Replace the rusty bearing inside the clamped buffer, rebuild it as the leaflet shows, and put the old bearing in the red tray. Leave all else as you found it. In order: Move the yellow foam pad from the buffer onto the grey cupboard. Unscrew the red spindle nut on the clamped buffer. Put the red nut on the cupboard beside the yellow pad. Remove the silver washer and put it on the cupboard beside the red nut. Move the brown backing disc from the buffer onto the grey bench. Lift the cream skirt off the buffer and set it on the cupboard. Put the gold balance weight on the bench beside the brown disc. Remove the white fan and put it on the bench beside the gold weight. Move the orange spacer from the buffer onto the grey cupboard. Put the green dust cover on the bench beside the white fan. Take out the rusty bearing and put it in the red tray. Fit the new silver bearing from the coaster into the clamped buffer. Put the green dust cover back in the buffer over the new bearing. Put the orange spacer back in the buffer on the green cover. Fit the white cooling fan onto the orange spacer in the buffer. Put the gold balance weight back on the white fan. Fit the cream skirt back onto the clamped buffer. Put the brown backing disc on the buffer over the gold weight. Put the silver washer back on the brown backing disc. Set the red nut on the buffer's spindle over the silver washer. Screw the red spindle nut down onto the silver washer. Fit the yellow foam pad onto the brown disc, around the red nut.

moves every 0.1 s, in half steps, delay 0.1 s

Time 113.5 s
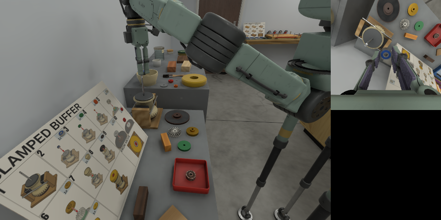C532 R474547409501600499546499411030e525517341

R484520556
R491534530
R496530510
R499514503
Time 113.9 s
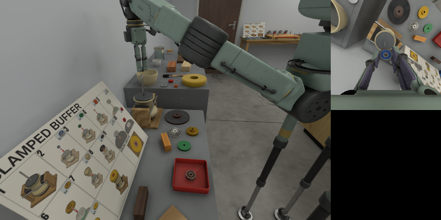C532 R471550422500600499546499411030e522519354

R500504500
hold
hold
hold
R501502497
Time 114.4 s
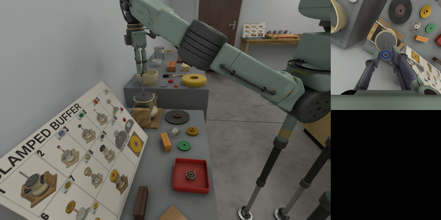C532 R471552422500600499546499411030e522520353

R501506497
R501510497
R500512500
R500510500
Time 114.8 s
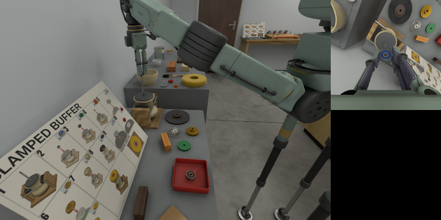C532 R471554422500600499546500411030e522520352

hold
hold
hold
R500526500
R500556500
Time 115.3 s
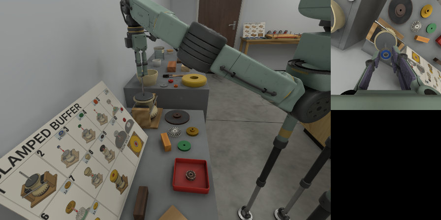C532 R471555422500600499546500411030e521521352

R499576498e490524476
R499580498
R500570500
R500564500
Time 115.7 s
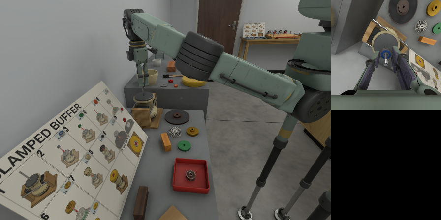C532 R471569421500600499546499411030e519526348

R500544500
R499524498500500500515
R500510500
hold
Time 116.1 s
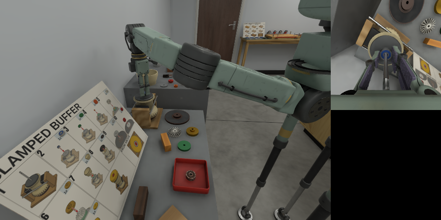C532 R471579421500600499546499411030e518530345

R500500500
hold
hold
hold
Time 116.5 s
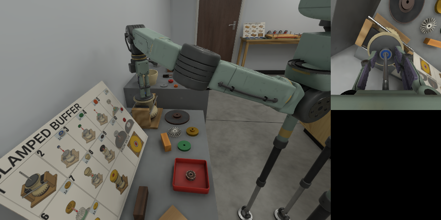C532 R471580421500600499546499411045e518531345

hold
R500478500
R500456500
R501442502
R500438500
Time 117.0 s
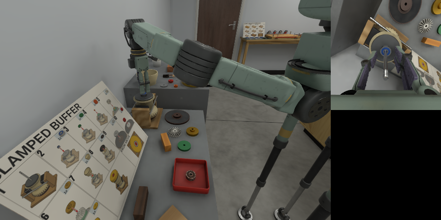C532 R471574421500600499546499411045e518529346

R500434500
R500436500
R501438502
R502442499500500500525
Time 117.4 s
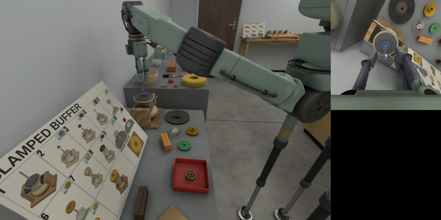C532 R471560421500600499546499411045e520523350

R510450487
R523464473
R540478451
R553490435
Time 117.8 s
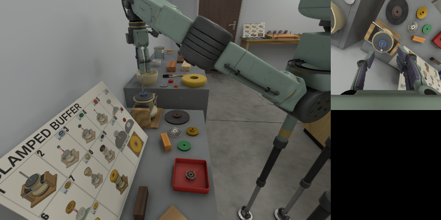C532 R475550417500600500546500411062e523518349

R557508429
R558526430
R555546434e521524409
R552558437e512544415
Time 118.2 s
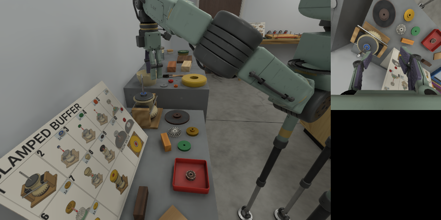C532 R487553403499600500546500411070e528517329

R547566441e514548420
R544572445
R544576445
R541574448
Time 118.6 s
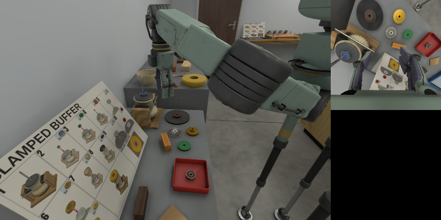C532 R497568390499600500546500411070e532525311

R540576451
R541578453e534532442
R539578453e540522446
R539578453e540524451
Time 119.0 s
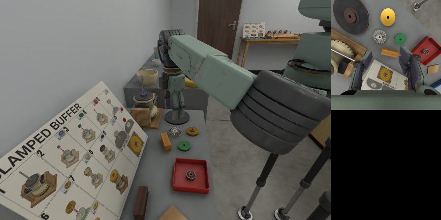C532 R506584379500600500546500411070e539533298

R535576455
R531570461
R526558470
R520544476
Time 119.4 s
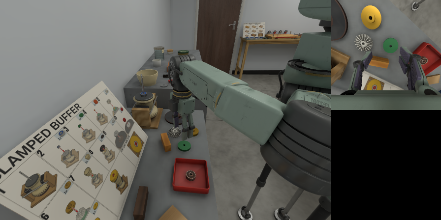C532 R513601370500600500546500411070e547540288

R512524486
hold
R500500500
hold
R500502500
R500516500
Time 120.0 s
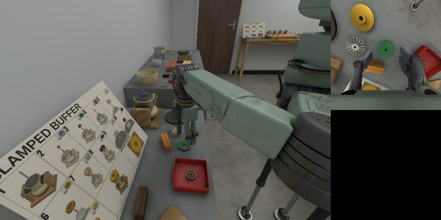C532 R515605368500600500546500411070e550543285

R500530500
R500532500
R500528500
R500524500
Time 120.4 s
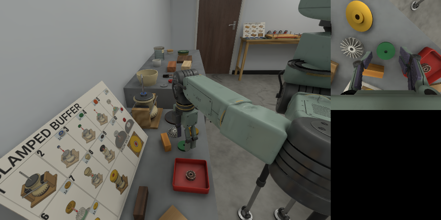C532 R515610368500600499546499411070e550545285

R500518500
hold
R500502500
R500500500500500500460
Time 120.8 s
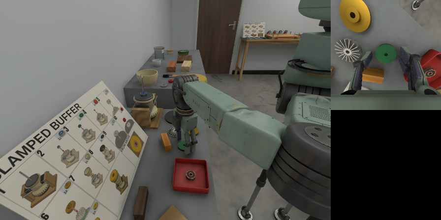C532 R515614368500600499546499411070e549547284

R500500500500500500460
R500500500500500500460
R500500500500500500460
R500500500500500500460
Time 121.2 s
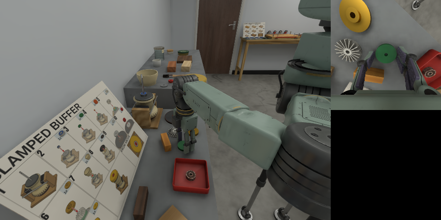C532 R515614368500600499546499411054e549547284

R500500500500500500490
R500500500500500500490
R500500500500500500490
hold
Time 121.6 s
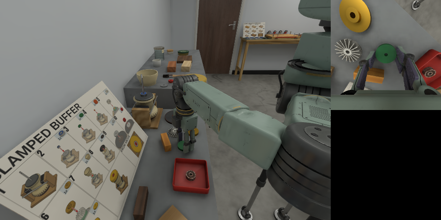C532 R515614368500600499546499411052e549547284

hold
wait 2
R500490500
R498476501
R492452508
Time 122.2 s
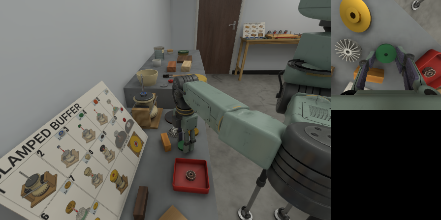C532 R515613368500600500546499411051e549547285

R484430520
R474418532
R469412539
R466416542
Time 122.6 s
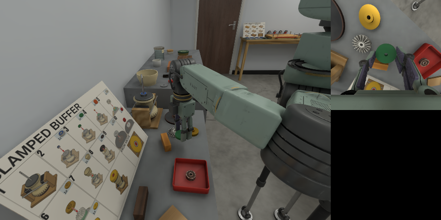C532 R512599372500600500546500411051e547540288

R465416545
R463420546
R461420547
R461422547
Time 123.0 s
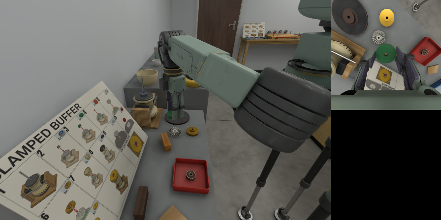C532 R504581381501600500546499411051e539531299

R460422549
R457422553
R457428553
R454434556
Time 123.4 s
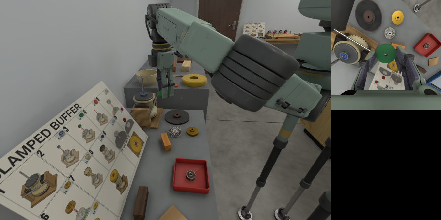C532 R495563392501600499546499411051e533523313

R451440559
R447452565
R442466570
R439486573
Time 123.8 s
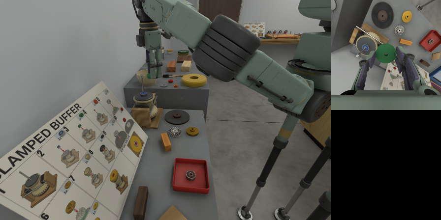C532 R485550405501600499546499411051e527518332

R440504570
R453522554
R467530535
R481524517
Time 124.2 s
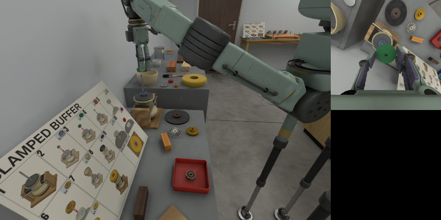C532 R473549420501600499546499411051e522519351

R495514504
R500506500
hold
hold
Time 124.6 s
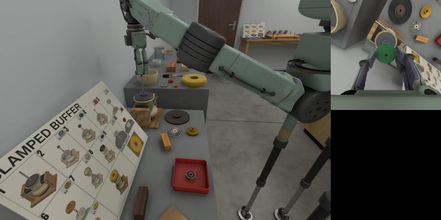C532 R471553422500600500546500411051e521521353

hold
R500502500
R502506499
R501510497
R499510498
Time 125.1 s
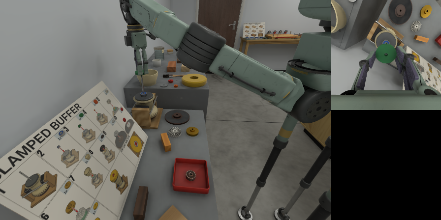C532 R471553422500600499546499411051e521521353

R500510500
R500508500
hold
hold
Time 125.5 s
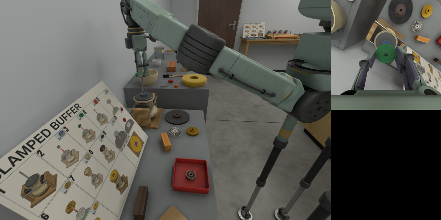C532 R471555422500600499546499411051e521522352

R500524500
R500550500
R500566500
R500570500
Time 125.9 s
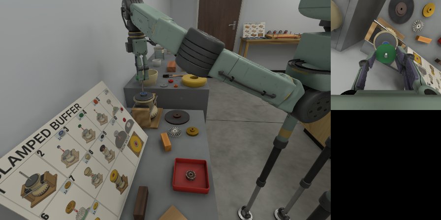C532 R471561422500600499546499411051e520524350

R500562500
R500552500
R500538500
R500522500500500500515
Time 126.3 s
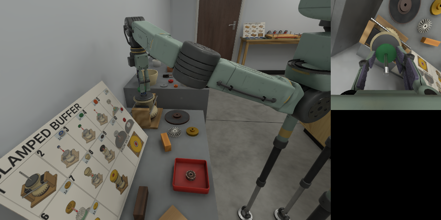C532 R471575422500600499546499411051e518530347

hold
R499502498
hold
R500500500
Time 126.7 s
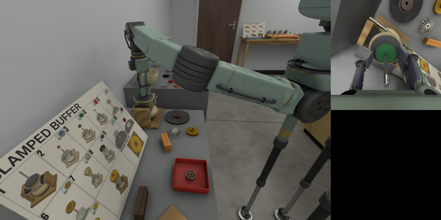C532 R471578422500600499546499411067e517532346

hold
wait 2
R500474500
R500446500
R500430500
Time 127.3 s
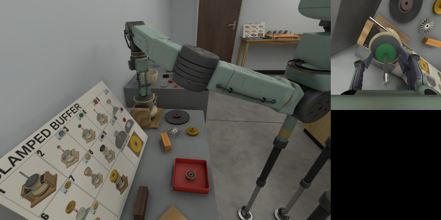C532 R471576421500600499546499411067e518531346

R500424500
R501424502
R503426503500500500471
R512442514
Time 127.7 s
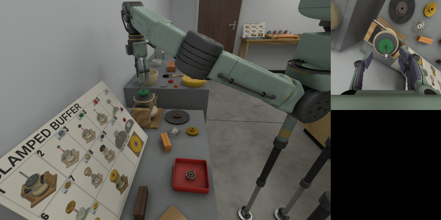C532 R471559422500600499546499411067e520524351

R527460528
R547482550
R564498566e508484525
R572518574
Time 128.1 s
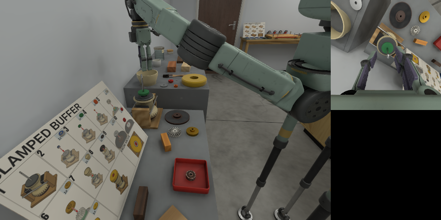C532 R477550428500600499546499411042e522520356

R568534569
R565552568
R561558563
R560562562
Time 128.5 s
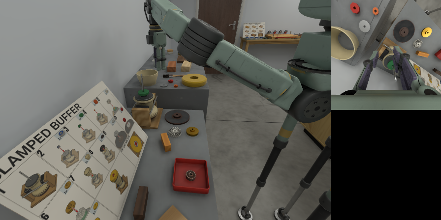C532 R492557443500600499546499411038e522520362

R557564559
R557568559
R553566554
R544556544
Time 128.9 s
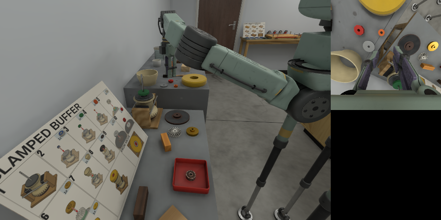C532 R504571456500600499546499411038e520524369

R530540531
R515520515
R503506503
R500500500
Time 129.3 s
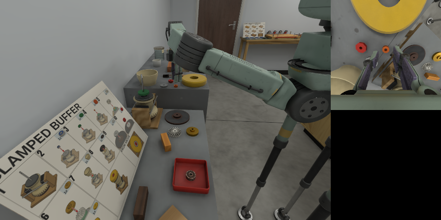C532 R512580463500600499546499411038e520528374

hold
R500502500
R500516500
R500530500
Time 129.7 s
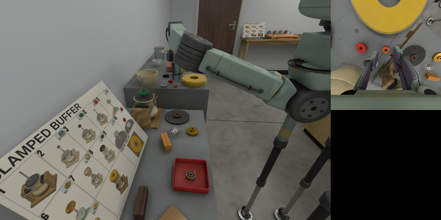C532 R512581463500600499546499411038e520528374

R500534500
R499530498
R500522500
R500518500
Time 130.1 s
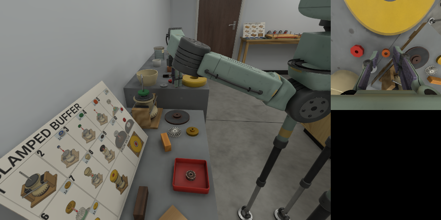C532 R512588463500600499546499411038e518531374

hold
hold
R500500500500500500462
hold
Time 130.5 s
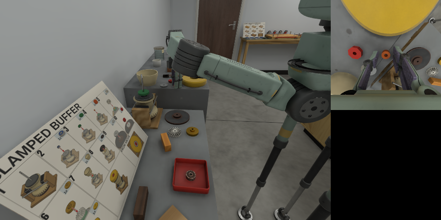C532 R512589463500600499546499411038e518532374

hold
hold
hold
hold
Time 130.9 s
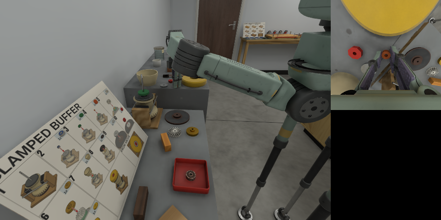C532 R512589463500600499546499411020e518532374

hold
hold
hold
hold
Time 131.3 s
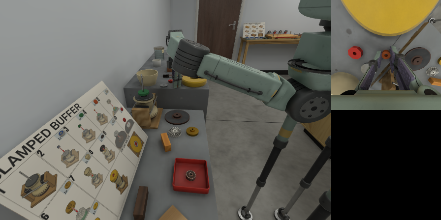C532 R512589463500600499546499411020e518532374

R500490500
R497476497
R488452488
R476430473
